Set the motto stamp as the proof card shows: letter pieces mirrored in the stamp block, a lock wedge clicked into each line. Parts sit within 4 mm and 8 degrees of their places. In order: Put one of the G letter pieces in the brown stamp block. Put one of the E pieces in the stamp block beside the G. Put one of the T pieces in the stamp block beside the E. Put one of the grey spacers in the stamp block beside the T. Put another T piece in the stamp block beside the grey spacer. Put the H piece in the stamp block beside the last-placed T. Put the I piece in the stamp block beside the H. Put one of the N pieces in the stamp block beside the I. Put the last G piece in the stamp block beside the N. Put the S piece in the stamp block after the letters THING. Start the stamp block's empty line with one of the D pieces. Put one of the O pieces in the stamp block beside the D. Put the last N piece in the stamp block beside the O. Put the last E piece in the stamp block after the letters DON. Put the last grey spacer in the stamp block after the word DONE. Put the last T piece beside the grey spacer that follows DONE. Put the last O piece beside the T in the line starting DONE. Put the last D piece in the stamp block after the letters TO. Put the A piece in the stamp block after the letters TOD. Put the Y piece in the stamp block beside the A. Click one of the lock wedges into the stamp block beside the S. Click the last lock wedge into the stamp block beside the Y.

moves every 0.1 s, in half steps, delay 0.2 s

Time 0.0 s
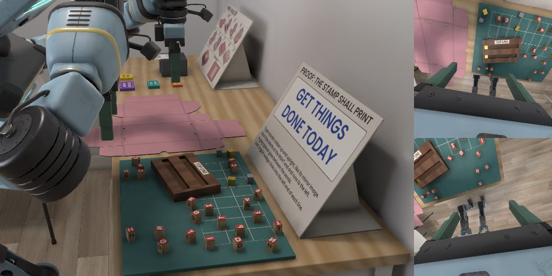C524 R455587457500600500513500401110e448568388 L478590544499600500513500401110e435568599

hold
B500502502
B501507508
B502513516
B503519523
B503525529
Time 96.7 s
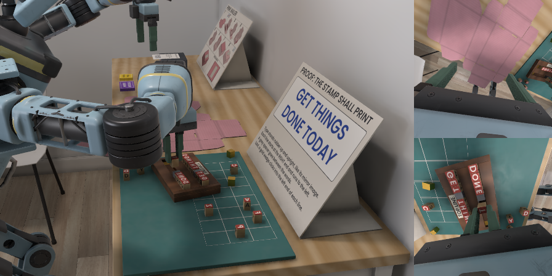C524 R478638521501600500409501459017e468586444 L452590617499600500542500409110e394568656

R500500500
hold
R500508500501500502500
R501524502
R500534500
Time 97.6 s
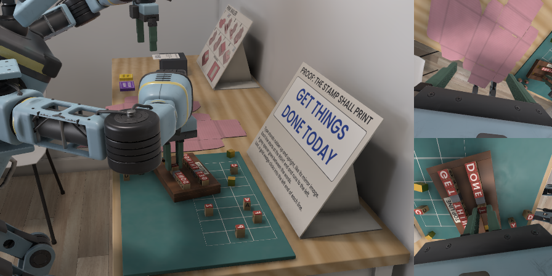C524 R478645521501600500409501459018e468589444 L452590617499600500542500409110e394568656

R500500500500500500513
R500500500
hold
R500494500
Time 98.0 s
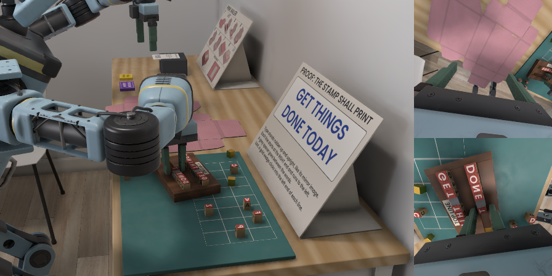C524 R479645521501600500409501459030e468589444 L452590617499600500542500409110e394568656

R500484500
R495476503500506500500
R484474512500514500500
R466478528500532500500
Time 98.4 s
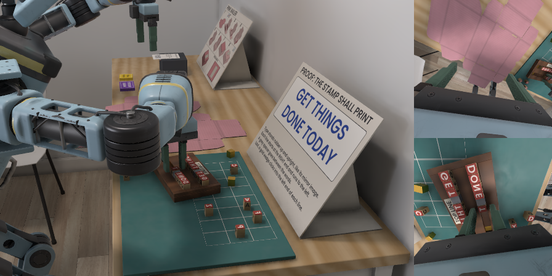C524 R478642521501600500408501461030e468588444 L452590617499600500542500409110e394568656

R443490544501552502500
R430498554501566502500e522490552
R423502559500572500500
R427504557500570500500
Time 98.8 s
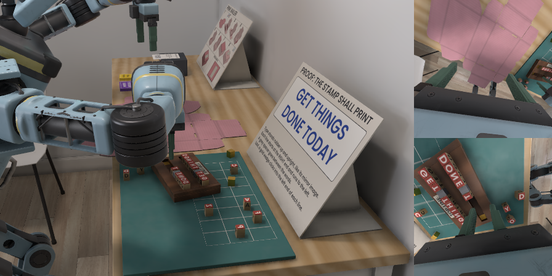C524 R467640530500600501400500496030e471586452 L452590617499600500542500409110e394568656

R434512552501562502500
R450520540501548502500
R473520521500528500500
R490514506500512500500
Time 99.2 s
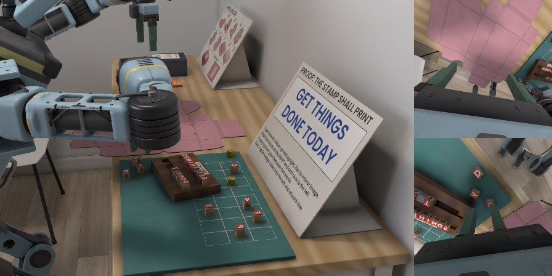C524 R453642541501600500409501541030e476587467 L452590617499600500542500409110e394568656

hold
R500502500
hold
hold
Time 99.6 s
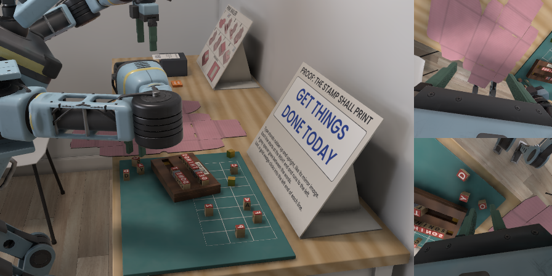C524 R451644542501600500411501545030e476588468 L452590617499600500542500409110e394568656

R500516500
R500530500
R500526500
R501516502500500500484
Re500498500
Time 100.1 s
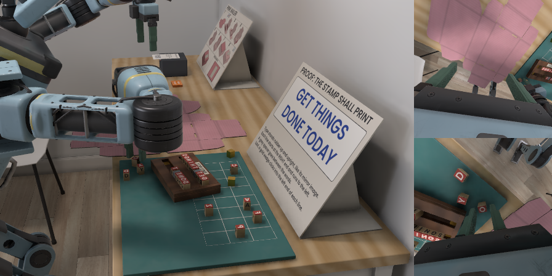C524 R451648542501600500411501545030e476591468 L452590617499600500542500409110e394568656

hold
hold
R500496500
R500476500
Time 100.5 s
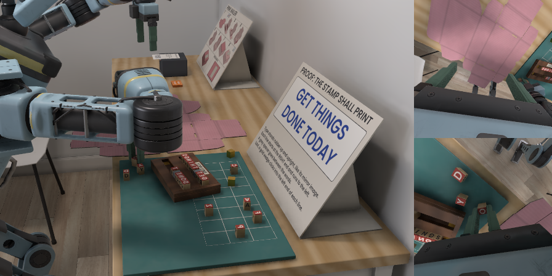C524 R452649542501600500411501545017e476590469 L452590617499600500542500409110e394568656

R502456499502498499500
R511444491500488500500
R525444483500474500500
R546466467500452500500
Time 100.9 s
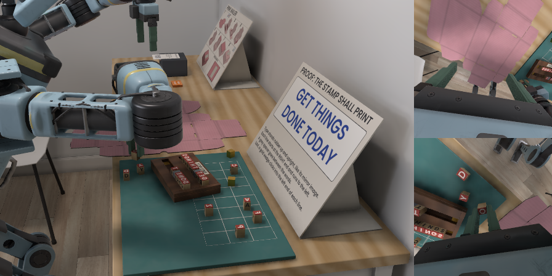C524 R453641541501600500409501542017e476586467 L452590617499600500542500409110e394568656

R566490455498434501500e485498437
R576502449498426501500e481502434
R576504449500424500500
R564506456500434500500
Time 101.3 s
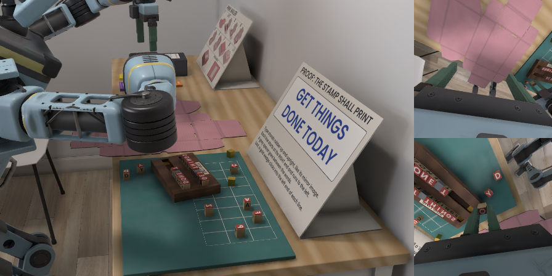C524 R466637532500600501400500498017e472585455 L452590617499600500542500409110e394568656

R546508467500450500500
R528504481499470498500
R512502493499488498500
hold
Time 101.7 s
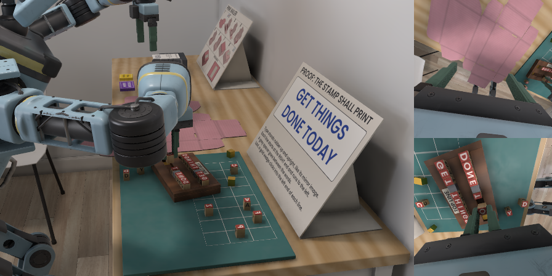C524 R476638525500600501408500460017e469587447 L452590617499600500542500409110e394568656

hold
hold
R499516503
R499530503
R502534499
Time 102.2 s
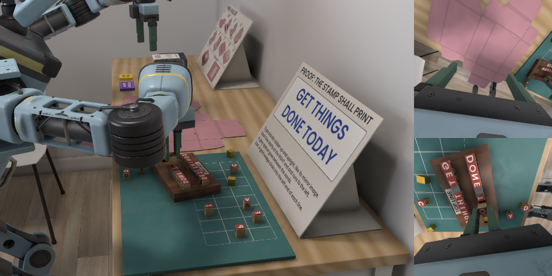C524 R477639525500600500409500459017e469588447 L452590617499600500542500409110e394568656

R502528496501500497500
R502516496
R501506497500500500513
hold
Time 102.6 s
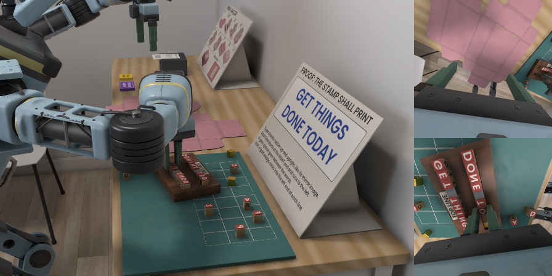C524 R477645524501600501409501459017e469590447 L452590617499600500542500409110e394568656

hold
hold
R500498500
R500488500
R497478499500498500500
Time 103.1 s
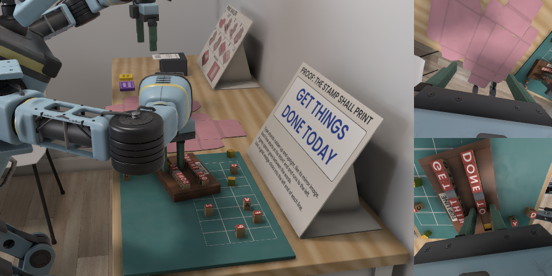C524 R477645524501600501409501459030e469590447 L452590617499600500542500409110e394568656

R488474500500486500500
R474476500500468500500
R449484496500438500500e497486495
R427494495500410500500
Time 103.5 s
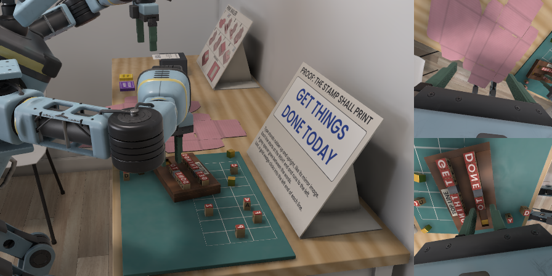C524 R474640524501600501414501449030e469588446 L452590617499600500542500409110e394568656

R414500494500394500500
R411504493500390500500
R421510494498400501500e505502509
R434518496498418501500e507504515
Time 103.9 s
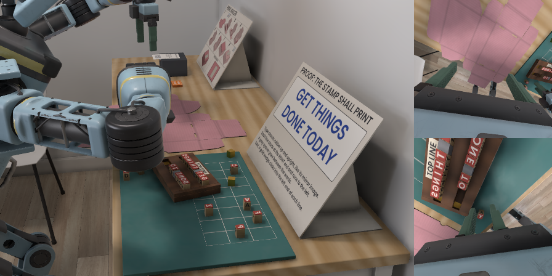C524 R456640523500600502474502404030e469588446 L452590617499600500542500409110e394568656

R458520497500448500500e504508510
R481518500500476500500
hold
R497504499
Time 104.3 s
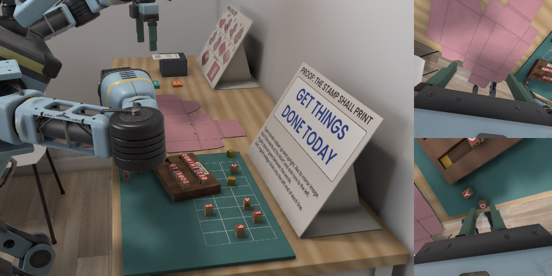C524 R447644522500600501516501401030e470589448 L452590617499600500542500409110e394568656

hold
R500500500
R503502501
R504516500500498500500
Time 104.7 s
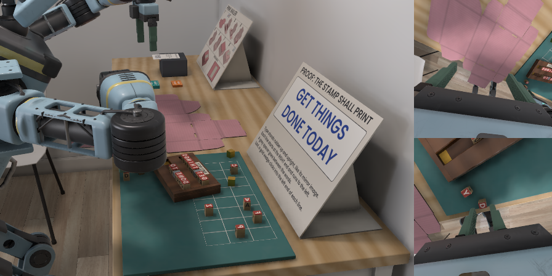C524 R446644522500600501516501401030e470590448 L452590617499600500542500409110e394568656

R503528498499498498500
R502524499
R500514500500500500484
R500506500
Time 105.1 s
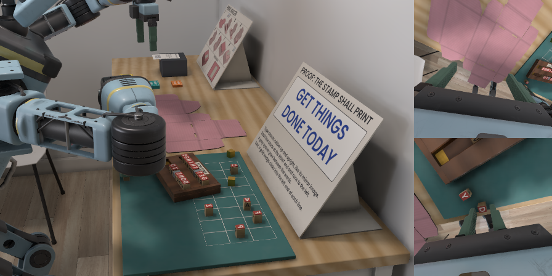C524 R447648522500600500517500401030e470592448 L452590617499600500542500409110e394568656

hold
hold
R500498500
R500478500
R503456501
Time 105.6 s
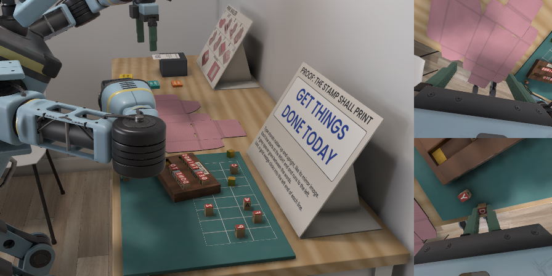C524 R447649522500600501517500401017e470592448 L452590617499600500542500409110e394568656

R508444502500512500500
R519444505500528500500e499466503
R540464508500554500500e499476498
R558488514500578500500e501494502
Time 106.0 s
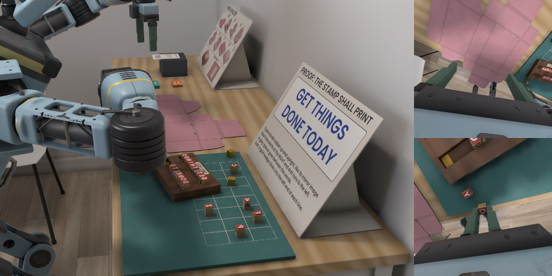C524 R448639522500600501511501401017e470586448 L452590617499600500542500409110e394568656

R569500517500592500500e502498508
R571502517500596500500e504496510
R570504516500596500500
R565506514500590500500
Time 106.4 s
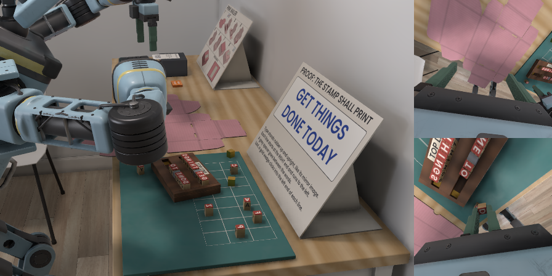C524 R461636525501600500452500412017e470585449 L452590617499600500542500409110e394568656

R549506512502568499500
R532506506502544499500
R515502502500522500500
hold
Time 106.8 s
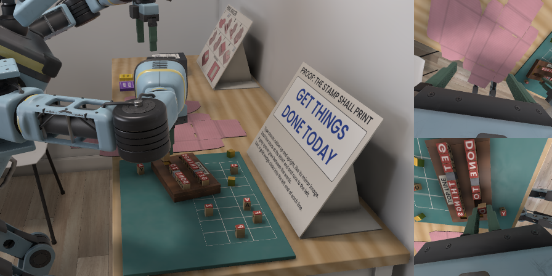C524 R474638528500600500411500455017e471586451 L452590617499600500542500409110e394568656

hold
hold
R501518502501498497500
R501534502502498496500
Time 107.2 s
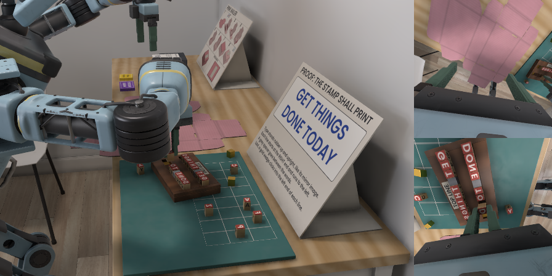C524 R475638528500600500408500460017e471586451 L452590617499600500542500409110e394568656

R502534496
R504526491
R503516493
R501506497500500500513
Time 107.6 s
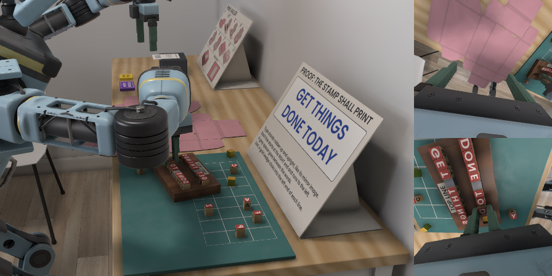C524 R476645528502600501409502459017e470590450 L452590617499600500542500409110e394568656

R500502500
hold
hold
R500498500
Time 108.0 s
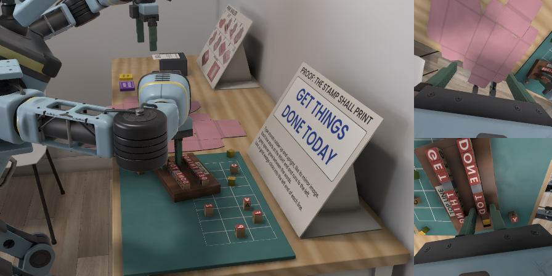C524 R476646527502600501409502459030e470590450 L452590617499600500542500409110e394568656

R500488500
R502480499500502500500e500484500
R511474491500512500500
R524474481500528500500
R548484464500556500500
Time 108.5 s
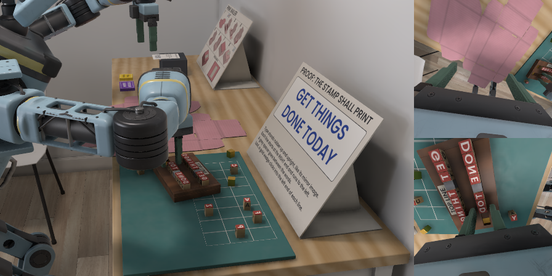C524 R476643527502600501408502461030e470588449 L452590617499600500542500409110e394568656

R570494446500580500500
R581500437501592502500
R586500433500598500500e483498468
R585500432500598500500e486492478
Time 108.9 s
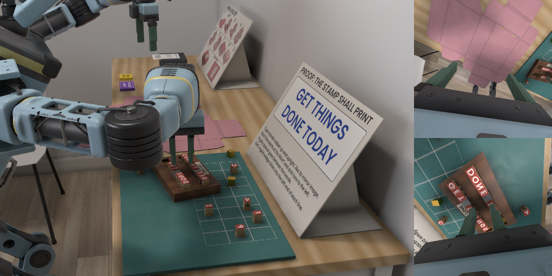C524 R488639518501600500400501508030e467588442 L452590617499600500542500409110e394568656

R586500433500598500500
R586502433500598500500
R584504434499596498500
R575508442499586498500
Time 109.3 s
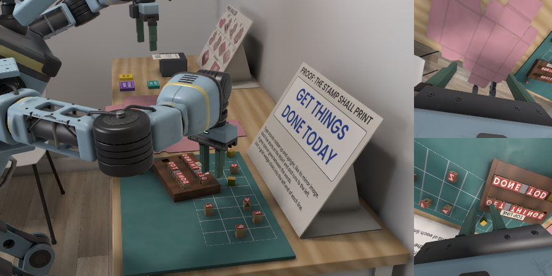C524 R507640502500600499433501575030e464587438 L452590617499600500542500409110e394568656

R562516452499572498500
R541520471499546498500
R518518487500520500500
hold
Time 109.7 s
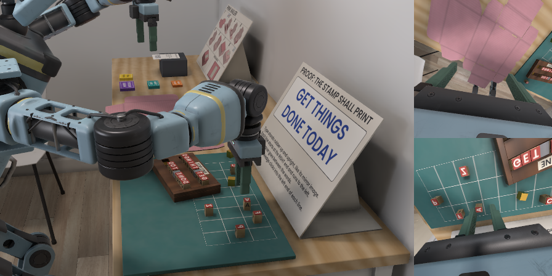C524 R522642490500600499488501599030e465589439 L452590617499600500542500409110e394568656

R500502500
hold
hold
R501516502501500497500
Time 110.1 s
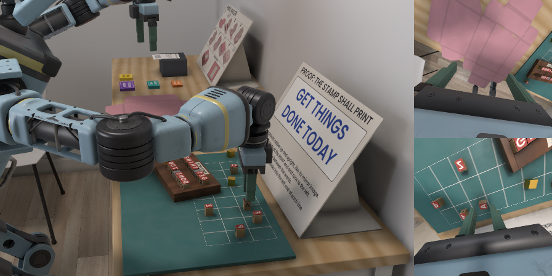C524 R523644489500600499493501600030e465589440 L452590617499600500542500409110e394568656

R502532503502500496500
R499528503
R498516501502500499484
R500506500
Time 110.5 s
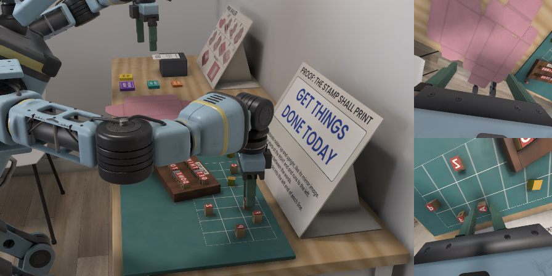C524 R524649490501600500493500600030e465591439 L452590617499600500542500409110e394568656

hold
hold
R500496500
R500478500
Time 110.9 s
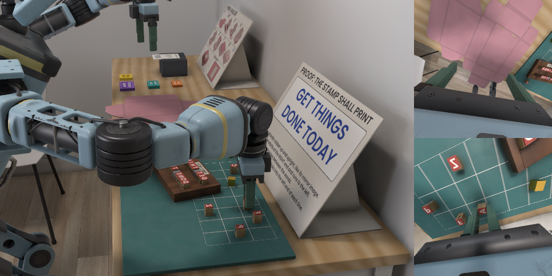C524 R524649490502600500493500600017e465591439 L452590617499600500542500409110e394568656

R497456502500498500500
R487442510500488500500e503474501
R471442522500470500500
R444462546500438500500
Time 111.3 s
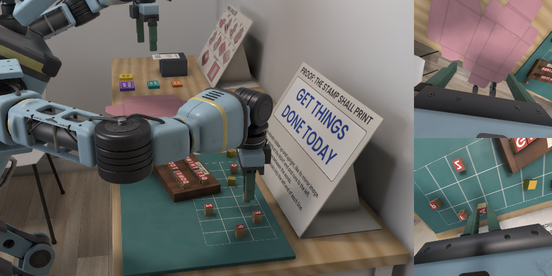C524 R523641491502600500489500599017e465588438 L452590617499600500542500409110e394568656

R421486567498412501500
R407502578498398501500
R400502582500390500500e508498514
R398500583500388500500e514492527
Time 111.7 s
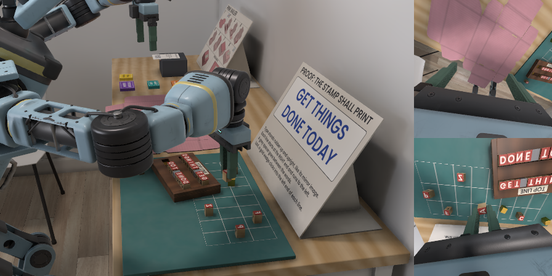C524 R507636504501600501434501575017e465587439 L452590617499600500542500409110e394568656

R398500583498390501500
R403506583499392503500
R409510577499398503500
R431506559501424502500
